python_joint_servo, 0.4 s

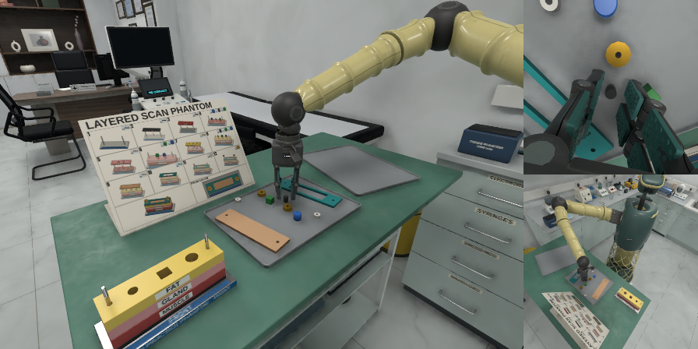R joints 118 45 52 109 -77 -67 -62, 710 -221 45, 1 -1 -100, 89 46 0, 26. Torso joints 627. Camera 404 385 431, 48 -75 -44, -85 -53 -2
arm.servo_j([2.053, 0.780, 0.900, 1.911, -1.350, -1.173, -1.076])
arm.gripper.move(0.026)
torso.move(0.627)

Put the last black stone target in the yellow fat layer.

arm.servo_j([2.044, 0.776, 0.890, 1.913, -1.361, -1.156, -1.068])
